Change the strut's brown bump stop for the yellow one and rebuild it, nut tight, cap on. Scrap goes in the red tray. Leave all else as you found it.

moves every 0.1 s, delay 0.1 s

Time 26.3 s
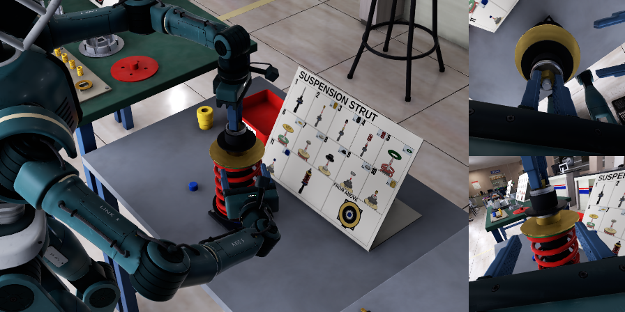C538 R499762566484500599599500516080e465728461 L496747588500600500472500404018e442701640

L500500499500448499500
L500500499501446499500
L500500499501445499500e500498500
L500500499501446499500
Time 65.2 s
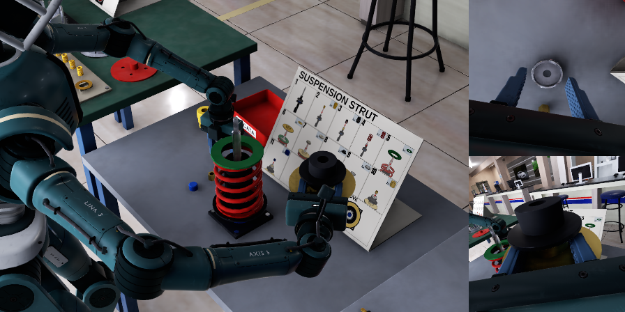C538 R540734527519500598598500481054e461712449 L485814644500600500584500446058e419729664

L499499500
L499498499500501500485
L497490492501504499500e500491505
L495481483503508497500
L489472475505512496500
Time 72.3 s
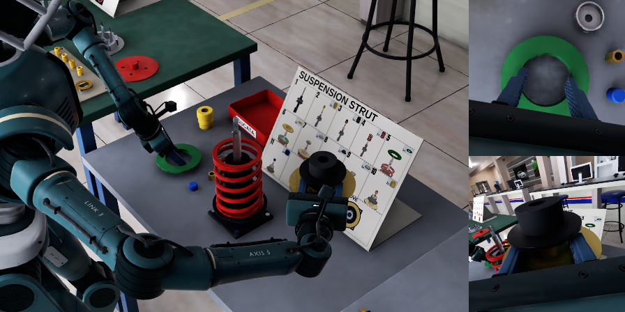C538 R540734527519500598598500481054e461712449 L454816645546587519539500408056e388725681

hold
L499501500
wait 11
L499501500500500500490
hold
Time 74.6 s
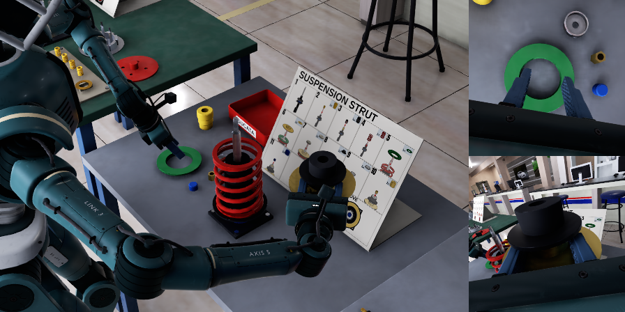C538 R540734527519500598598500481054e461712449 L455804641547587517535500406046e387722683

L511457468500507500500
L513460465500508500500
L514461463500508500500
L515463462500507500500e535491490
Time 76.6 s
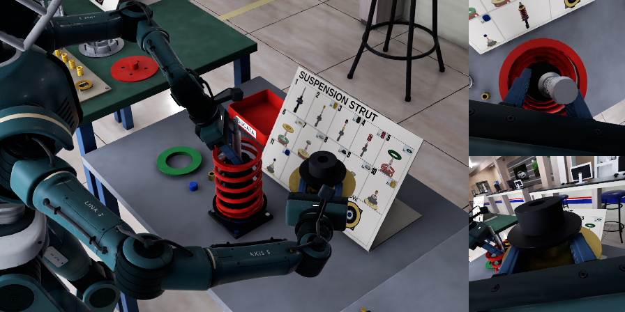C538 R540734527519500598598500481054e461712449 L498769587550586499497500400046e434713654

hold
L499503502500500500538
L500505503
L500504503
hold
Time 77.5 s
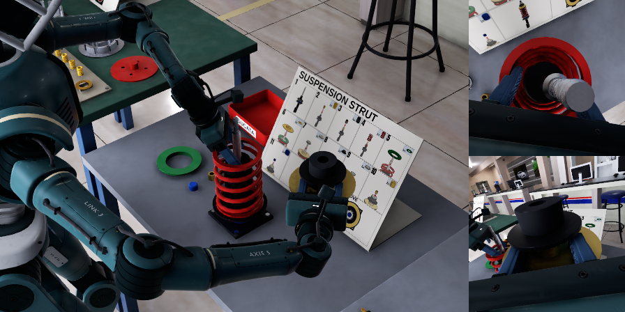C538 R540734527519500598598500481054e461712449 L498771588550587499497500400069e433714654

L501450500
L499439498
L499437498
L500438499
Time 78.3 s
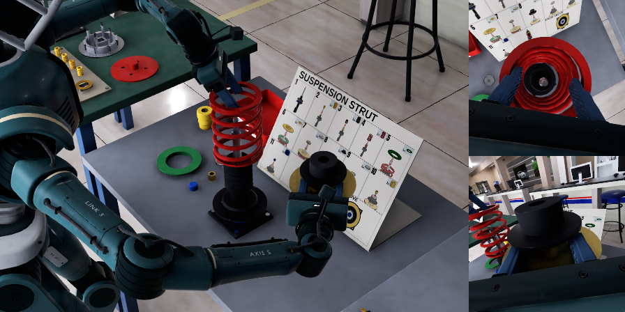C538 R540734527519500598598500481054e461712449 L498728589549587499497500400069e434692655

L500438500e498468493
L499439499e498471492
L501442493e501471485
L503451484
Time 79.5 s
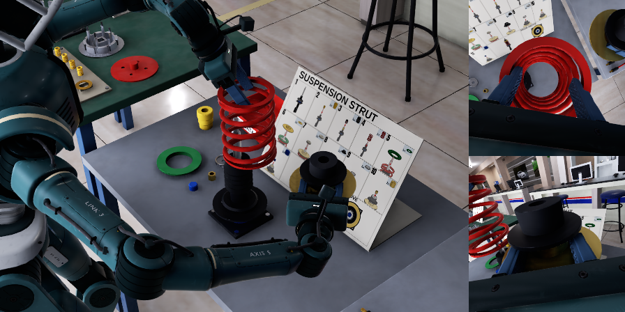C538 R540734527519500598598500481054e461712449 L505714561550587499497500400069e444680630

L501548482e507519487
L501549484
L501549485500501500500
L500550486
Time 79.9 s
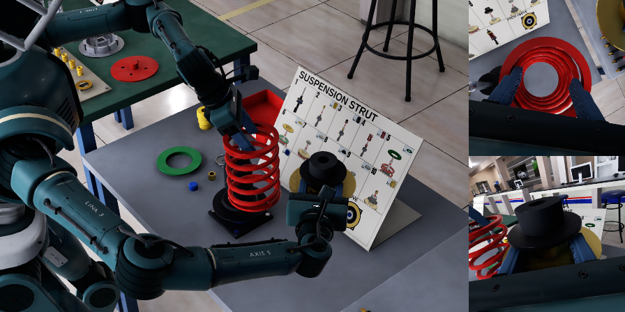C538 R540734527519500598598500481054e461712449 L506737553550587498497500400069e447690624

L499550489
L499551490
L499551492
L498551494
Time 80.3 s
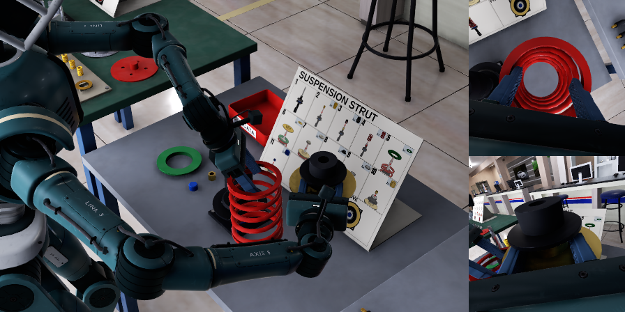C538 R540734527519500598598500481054e461712449 L508760548550587498496500400070e448703618

L497544497
L497536499
L497524500
L497514500
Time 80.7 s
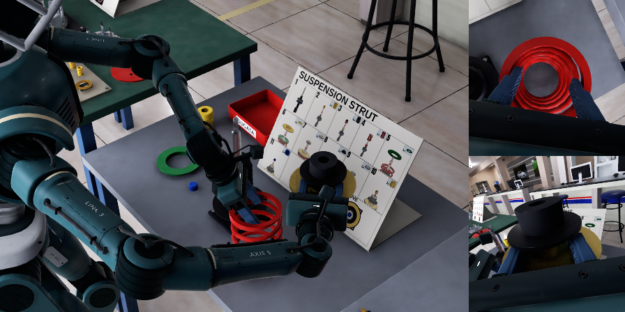C538 R540734527519500598598500481054e461712449 L508780547550587498497500400069e447714614

L497504499
L497499500
hold
hold
hold
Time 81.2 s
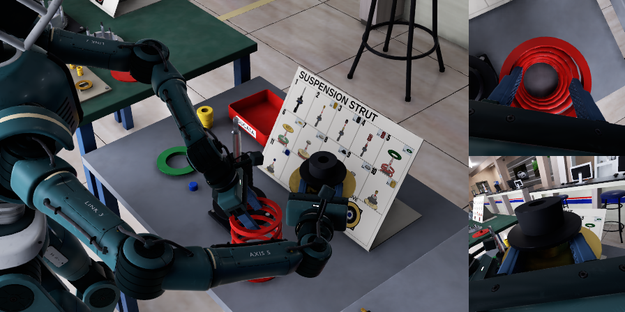C538 R540734527519500598598500481054e461712449 L508783547550587498496500400070e446717613

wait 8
L498499500500500500490
hold
hold
hold
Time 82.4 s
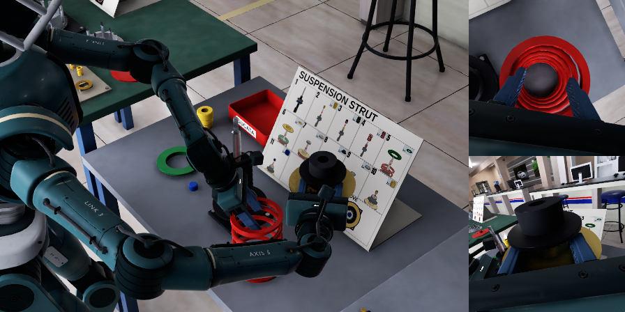C538 R540734527519500598598500481054e461712449 L507782547550587498496500400060e446717613

L499500501
L499495501
L499489501e502491502
L499484500
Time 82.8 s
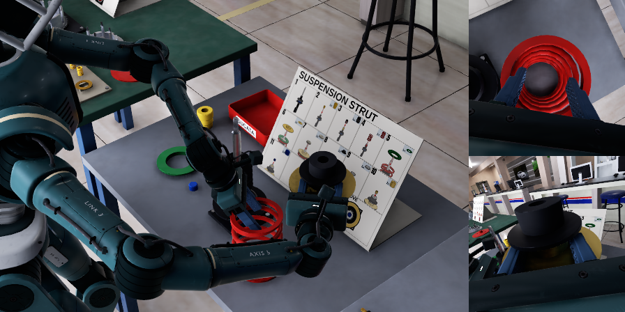C538 R540734527519500598598500481054e461712449 L507782547550587498496500400060e446716614

L499482500
L500486500
hold
hold
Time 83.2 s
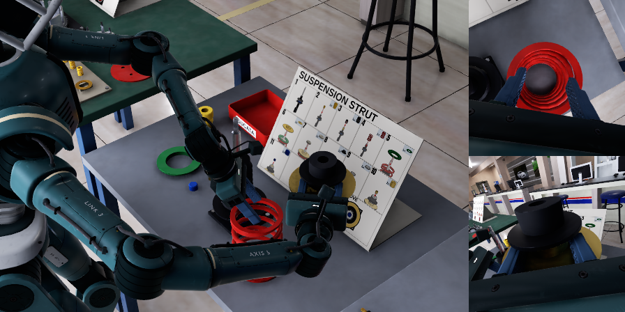C538 R540734527519500598598500481054e461712449 L507775547550587498496500400060e447712615

L499499500
hold
L499499501500500499531
L495496507500500497500
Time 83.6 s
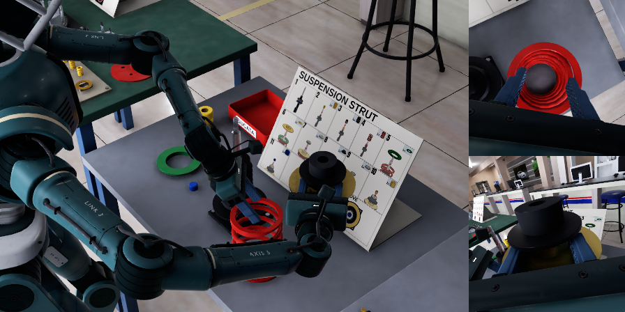C538 R540734527519500598598500481054e461712449 L507775547550587498496500400060e447712615

L488490515500500495500
L480482524500500493500
L474477529500500490500
L470476533499500489500
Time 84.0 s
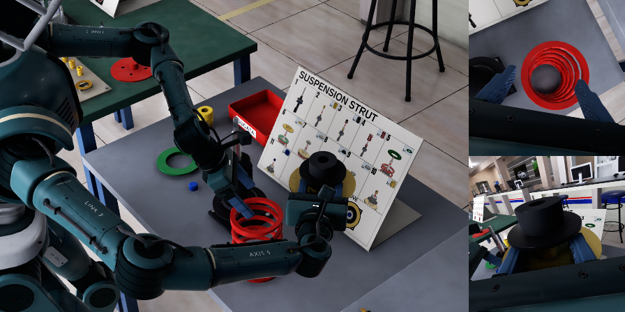C538 R540734527519500598598500481054e461712449 L502771553555583498496500400090e447710624

L468479534499499489500
L468486536500499489500
L468493537501500489500
L470505538500500489500
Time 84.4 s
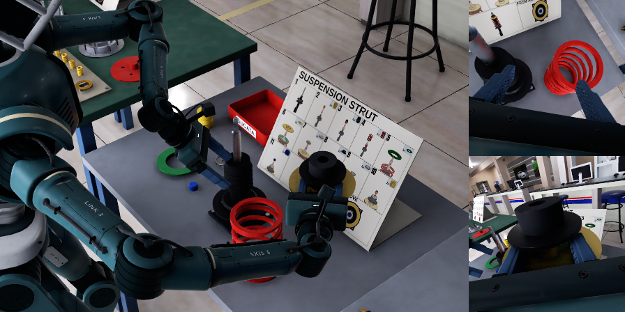C538 R540734527519500598598500481054e461712449 L490763568569573497497499400091e441705642

L473516538500499489500
L483525533500499489500
L495530526500500490500
L511528517500500492500
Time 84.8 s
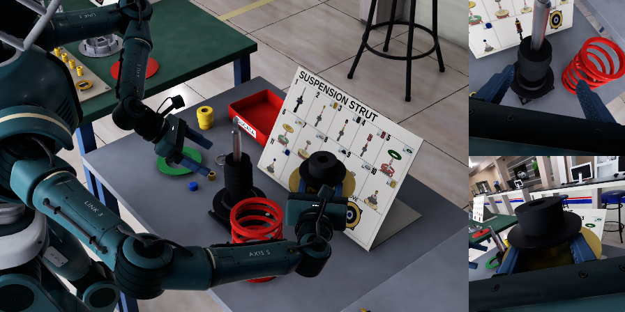C538 R540734527519500598598500481054e461712449 L480768584580560497497500400091e432711657

L524521509500500494500
L531515502e506504491
L534512500
L532509500
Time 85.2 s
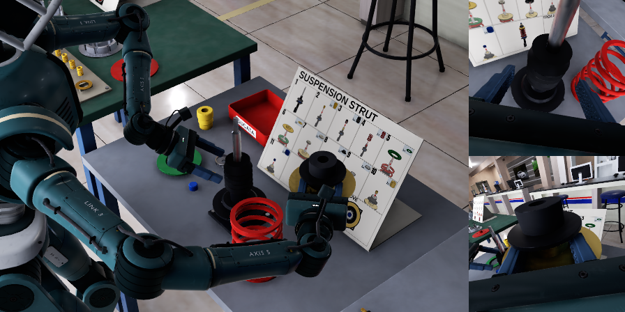C538 R540734527519500598598500481054e461712449 L488778588585553497497499400091e430716657

L526508500
L516504500
hold
L500499500
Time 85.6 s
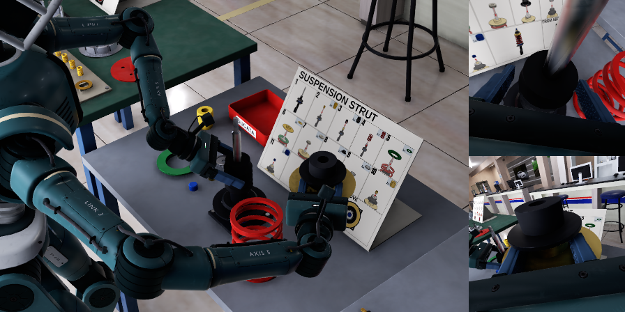C538 R540734527519500598598500481054e461712449 L500782588584553497497499400091e433717653

hold
L499500500500500499466
hold
hold
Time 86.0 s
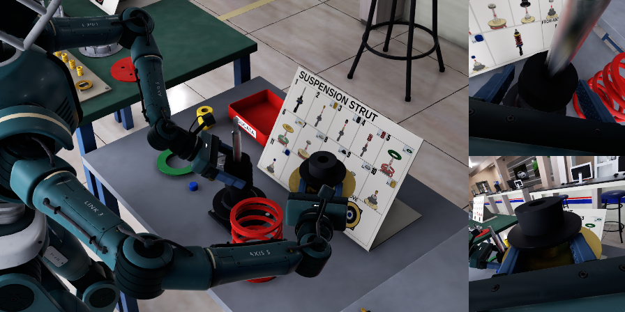C538 R540734527519500598598500481054e461712449 L500782588585553497497499400090e433717653

hold
hold
L500499500
L500498500
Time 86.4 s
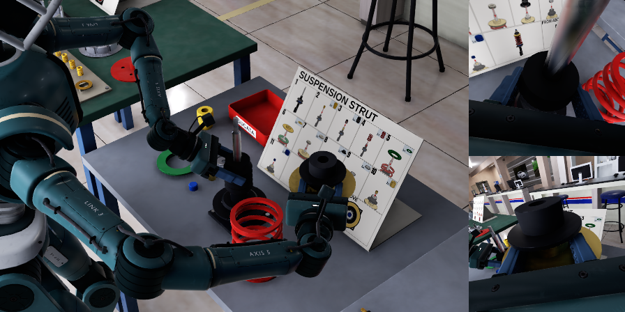C538 R540734527519500598598500481054e461712449 L500782588585553497497499400067e433717653

L500488501
L499475501
L499461501
L500451501
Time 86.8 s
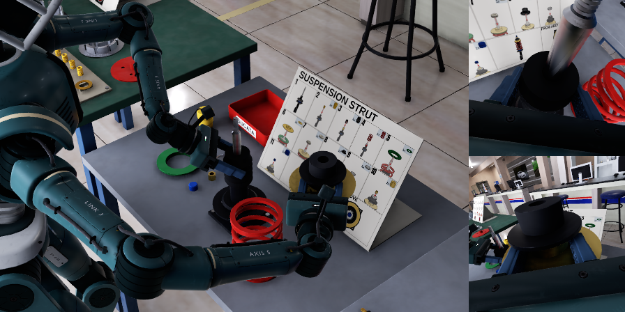C538 R540734527519500598598500481054e461712449 L500775588585553497497499400067e433714655

L500446500e500463506
L500445501
L500445501
L500444500
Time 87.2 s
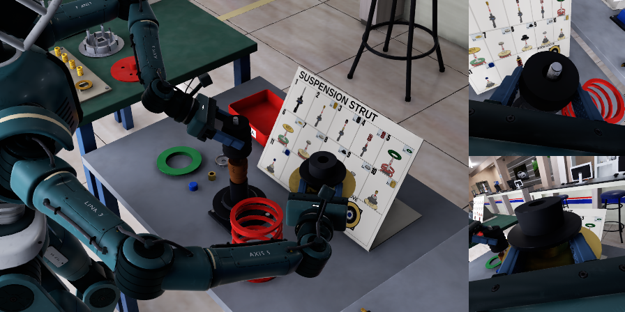C538 R540734527519500598598500481054e461712449 L500752589585553497497499400067e432699658

L500448500501500500500
L500454500
L498464507
L496476515
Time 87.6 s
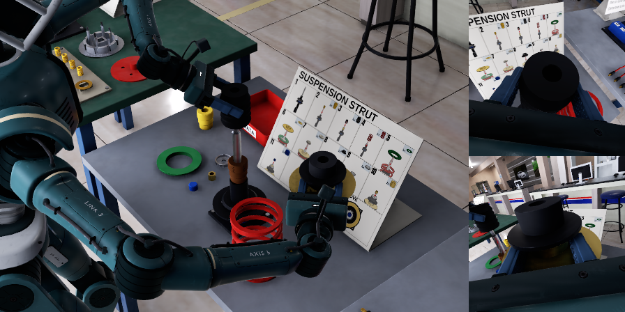C538 R540734527519500598598500481054e461712449 L500730589585553497496500400067e429686660

L490492526
L484508536
L479525535
L476537526
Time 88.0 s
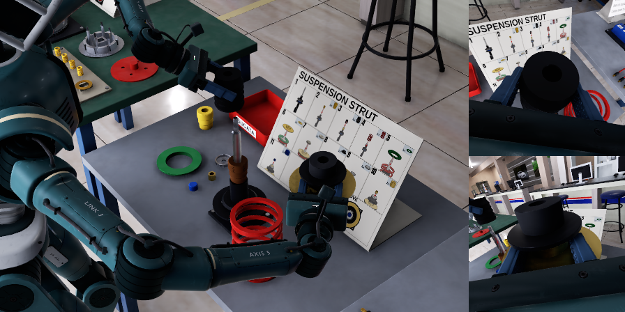C538 R540734526519500598598500481054e461712449 L495729601585553497497500400067e420684669

L475544516
L476548509e491528508
L477549503
L477549499
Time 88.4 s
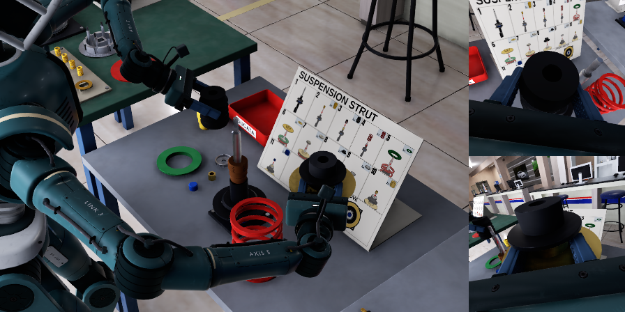C538 R540734527519500598598500481054e461712449 L486749608585553497497500400067e412695676

L478550496
L480550494
L481550491
L481550489
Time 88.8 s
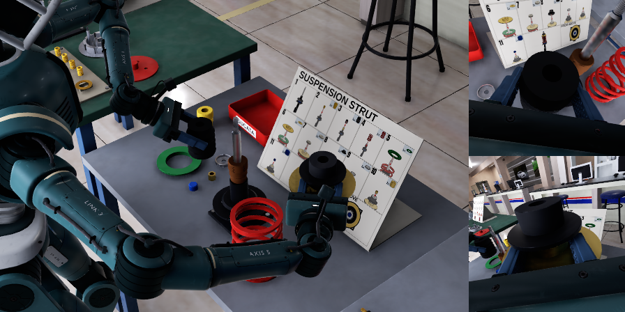C538 R540734527519500598598500481054e461712449 L477771606585553497497500400067e412710675

L482550489e504535487
L484550489e504533485
L487549490e503531484
L491545492
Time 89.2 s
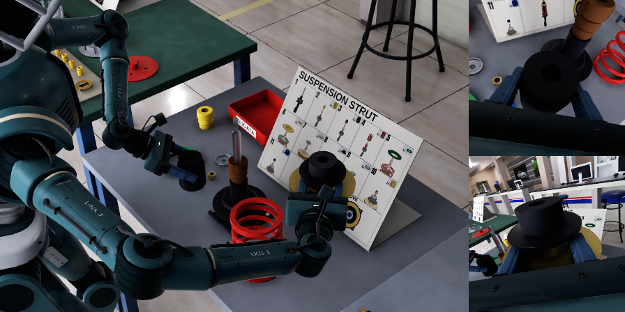C538 R540734527519500598598500481054e461712449 L470793601585553497497500400067e413726669

L495535496
L497524499
L499512500
hold
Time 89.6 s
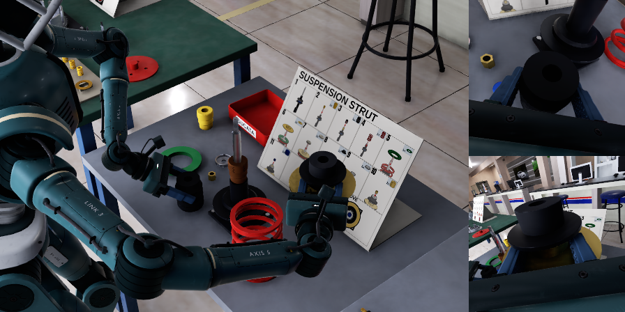C538 R540734527519500598598500481054e461712449 L468807600585553497497500400067e413736664

hold
hold
hold
L500500501499500500515
hold
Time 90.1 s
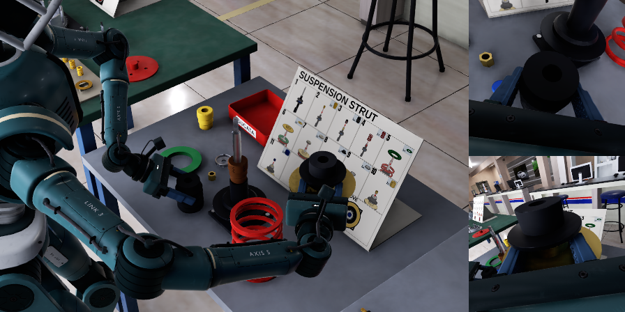C538 R540734527519500598598500481054e461712449 L468807600585553497497500400067e413736663

hold
L499499500
hold
L496491500
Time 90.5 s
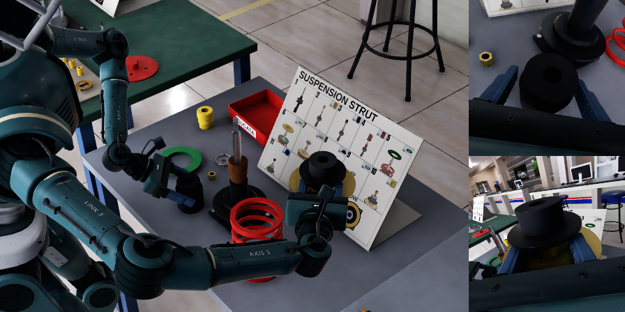C538 R540734527519500598598500481054e461712449 L468807600585553497497499400082e413736664

L491481500
L486470500
L483462500e496483513
L489457497500500502500e503478510
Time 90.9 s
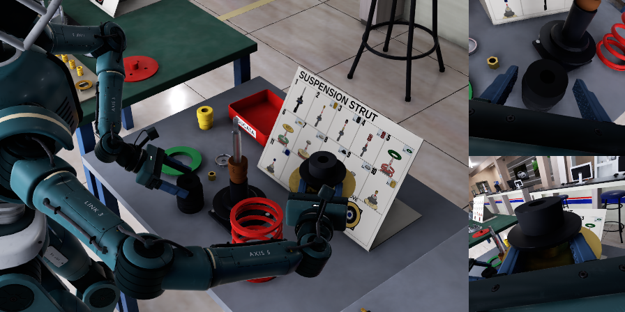C538 R540734527519500598598500481054e461712449 L463798600585553497496499400082e411733667

L499456492501500504500
L512459488501500504500
L523462485500500504500
L532469484500500505500
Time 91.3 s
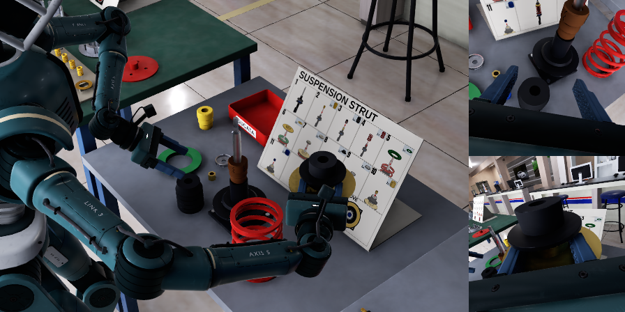C538 R540734527519500598598500481054e461712449 L465780596582558497496500400082e415724669

L537476484500500505500
L541487487500499504500
L542498492500499504500
L540507496
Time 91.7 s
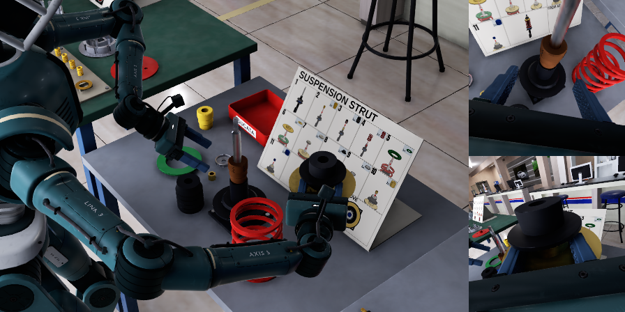C538 R540734527519500598598500481054e461712449 L481771589578563498497500400082e425716663

L535511499
L529512500
L523511500
L514507500
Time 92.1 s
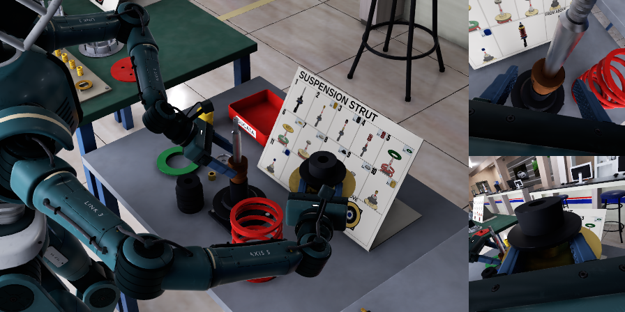C538 R540734527519500598598500481054e461712449 L496776588577564498497500400082e430716658

hold
hold
hold
L500500501500500500460
